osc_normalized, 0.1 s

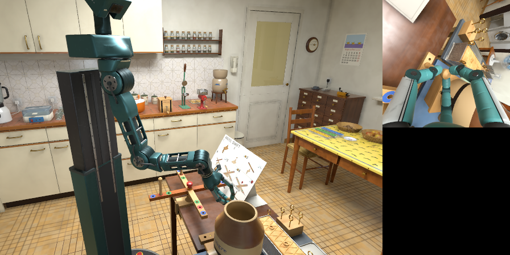R 529 152 953, 66 13 -74, 66 -58 48, 17, tips 0 -18 152, 13 8 152, -14 8 152. Base. Camera 785 -685 1599, -44 83 -34, 88 47 0

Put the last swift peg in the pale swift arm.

[-0.124, -0.010, 0.059, 0.000, 0.000, 0.000, 0.98, 0.000, 0.000, 0.000, 0.000, 0.000, 0.000, 0.000, 0.000, 0.000, 0.000, 0.000, 0.000]
